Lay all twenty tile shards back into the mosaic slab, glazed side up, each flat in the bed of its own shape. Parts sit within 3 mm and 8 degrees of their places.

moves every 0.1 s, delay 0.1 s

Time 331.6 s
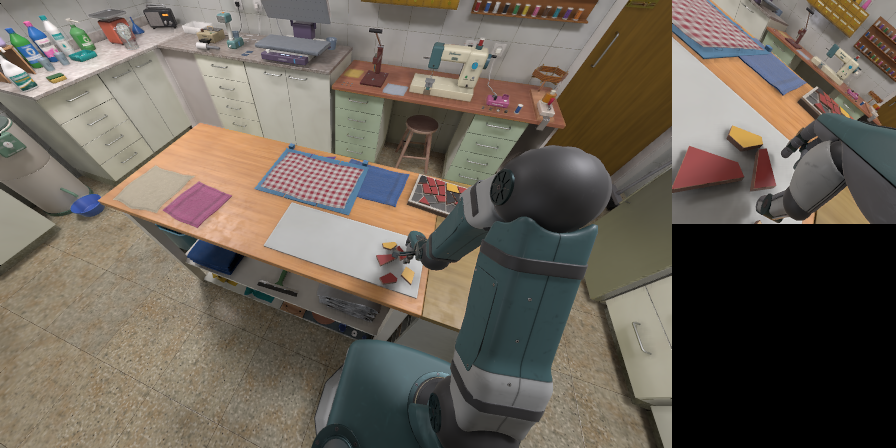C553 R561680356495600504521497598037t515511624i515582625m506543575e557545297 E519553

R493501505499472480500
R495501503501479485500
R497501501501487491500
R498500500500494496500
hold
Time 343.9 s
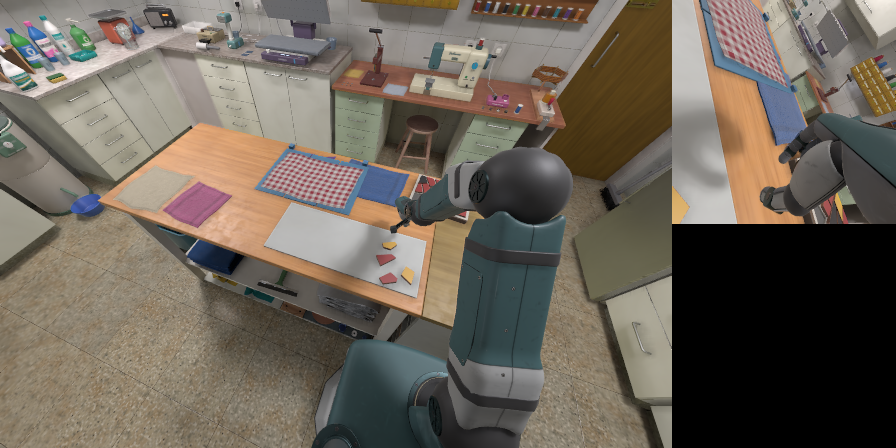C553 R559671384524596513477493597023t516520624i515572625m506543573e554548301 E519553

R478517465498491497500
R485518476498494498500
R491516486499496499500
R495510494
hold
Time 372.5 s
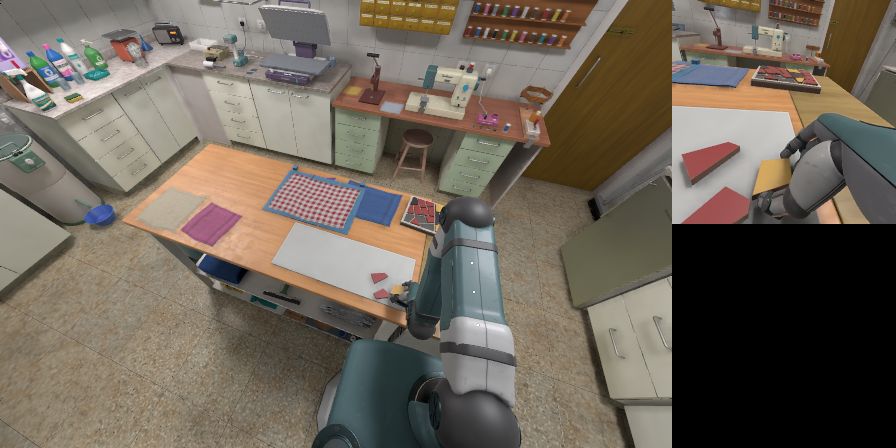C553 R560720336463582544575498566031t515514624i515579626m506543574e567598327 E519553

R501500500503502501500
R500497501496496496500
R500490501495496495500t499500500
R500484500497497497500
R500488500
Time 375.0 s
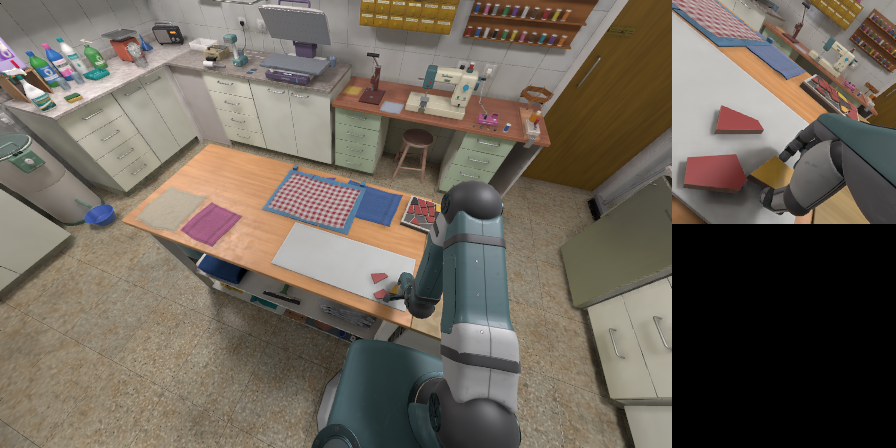C553 R559720338489599507532497595023t515520624i515573626m506543574e562582323 E519553

Rt500499500i500498500
Rt500503500i500496499m500500498
R500500502501505503500t500504499m500500497
R500500503503510508500t500506499i500496499m500500497
R500500505505515512500m500500497
R500501506508519515500m500500497
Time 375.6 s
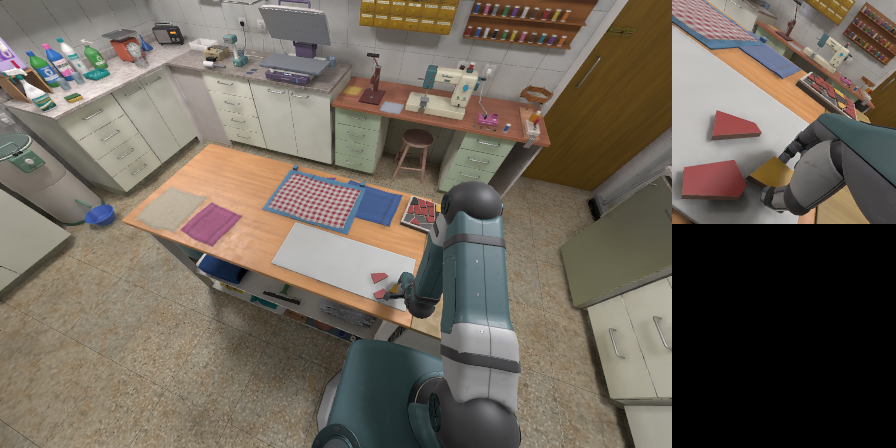C553 R559720339484598510538497592021t515521624i515570625m506543572e563583324 E519553

R500501505510520517500
R500502503512520517500
R501502501513518516500
R501502498513515514500
R501502497511511510500
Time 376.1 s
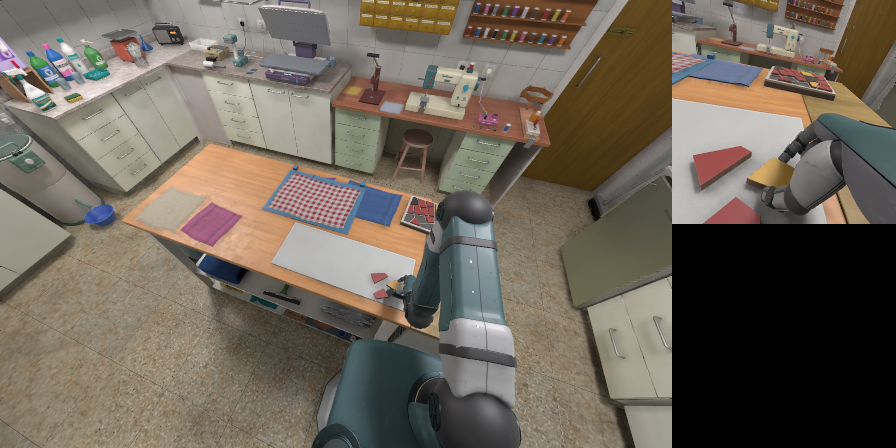C553 R558720342464586537569498572020t515521624i515571625m506543569e564593327 E519553

R501502498509507507500
hold
R500500500502501501500
R500500500
hold
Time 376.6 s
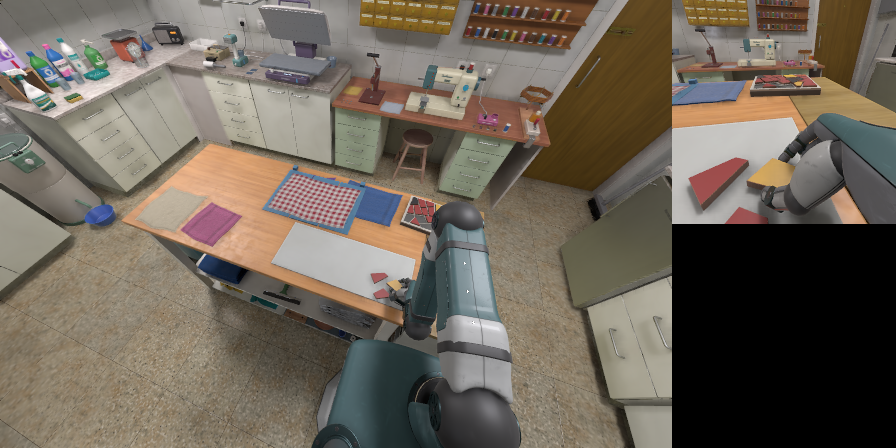C553 R558720342460576552577497563020t515522624i515571625m506543569e565601328 E519553

Rt500503500
Rt500501500i500499500
Rt500499500i500501500
Rt500497500i500503500
Rt500495500i500505500
Rt500490500i500510500m500500502
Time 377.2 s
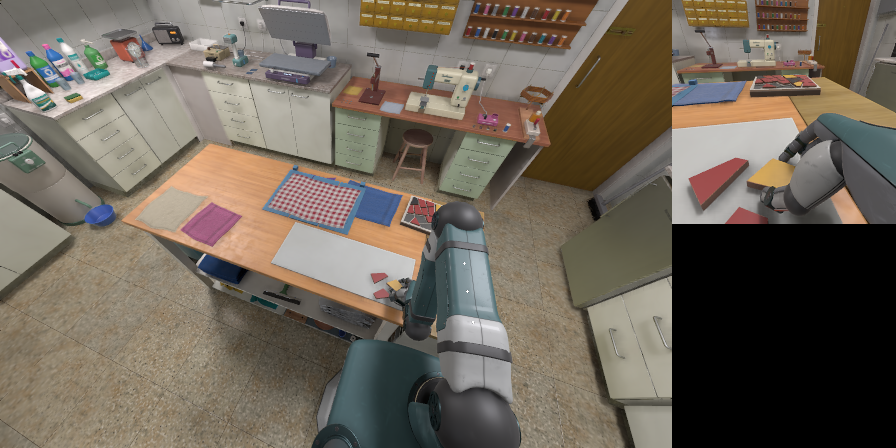C553 R558720342460576552577497563023t515520624i515572626m506543569e565602328 E519553

Rt500490500i500507500m500500504
Rt500491500m500500504
Rm500500503
Rt499499500
R500499500499499499500t499502500m500500501
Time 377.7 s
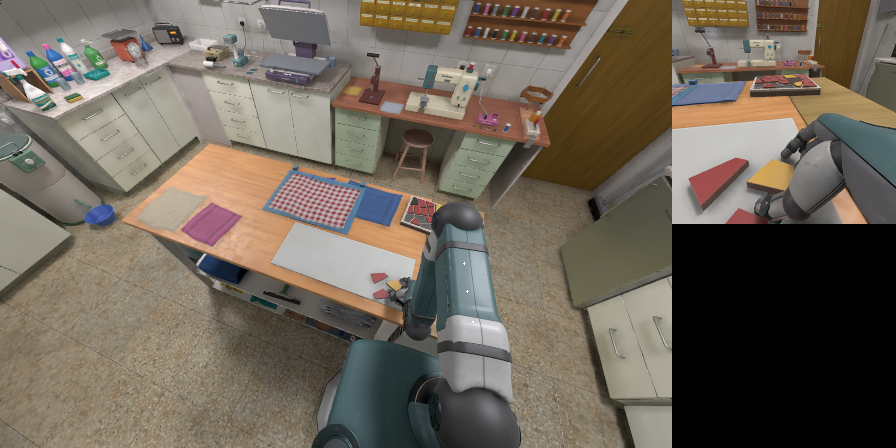C553 R558720342460576552577497563039t515508624i515581626m506543573e565602328 E519553

R500491501495496496500
R499483502491492491500t500503500
R498485504485482483500t500503500
R497492505480473476500
R496497504481466472500
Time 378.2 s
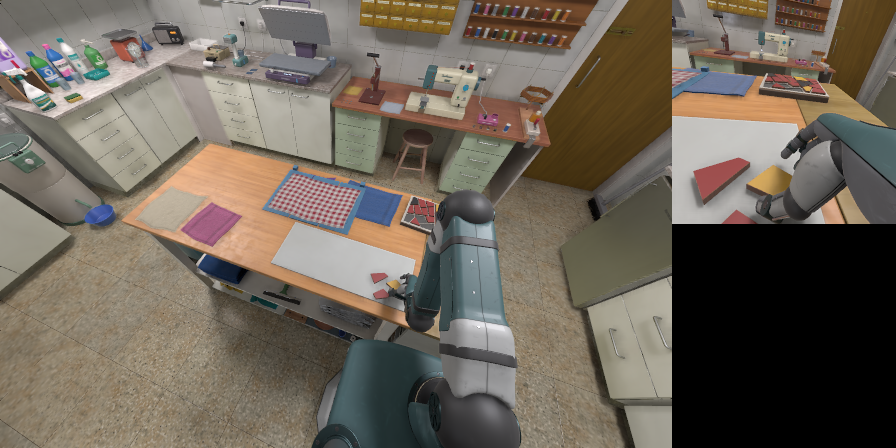C553 R558715342466587536567496574036t515511624i515581626m506543574e564588325 E519553

R496499503486462471500
R495500502491461471500
R494500501495461472500
R494501500500462472500
R495502498503466474500
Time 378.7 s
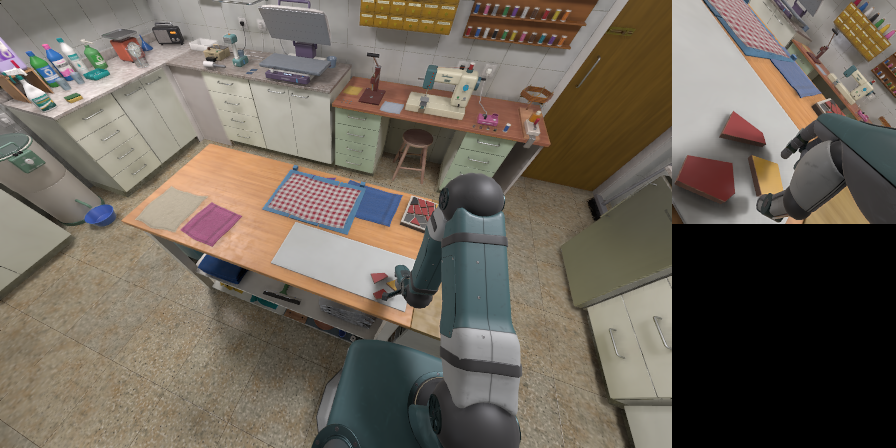C553 R557715342507600503502497600035t515512624i515581626m506543574e558576321 E519553

R496502497504474479500
R497501498505482485500
R499501499503491492500
hold
hold
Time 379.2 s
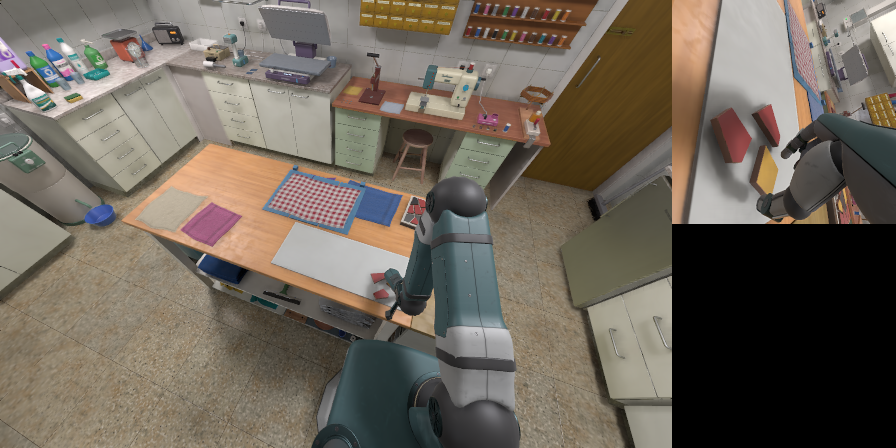C553 R557716342536591519459498591035t515512624i515581626m506543574e554580324 E519553

hold
R500501501499502502500t500504500i500495500
R500504503499504504500
R500508503499504503500t500504500i500495500
R500511501t500504500i500494500
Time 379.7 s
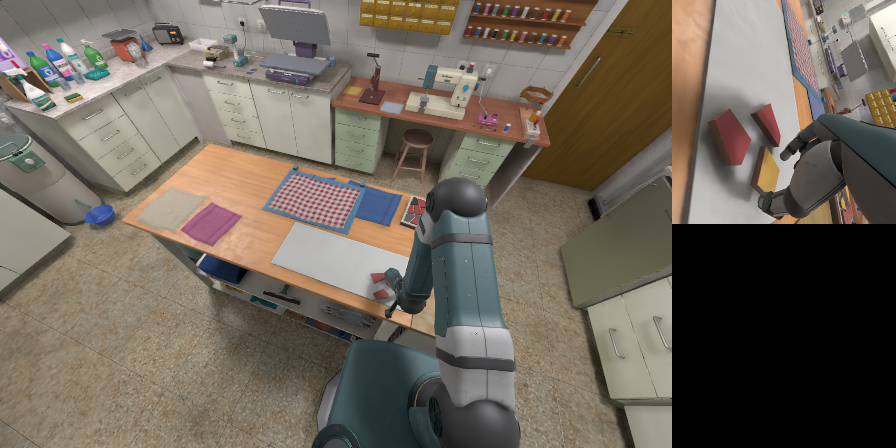C553 R557717343534593517462497593029t515515624i515577626m506543574e554580324 E519553

R499508499t500504500i500494500
R499503500500500500500t500504500i500494500
R500500500t500499500i500497500
R500500500500501501500t501503499i500496499m500500499
R501500500499505504500t501504499m500500497
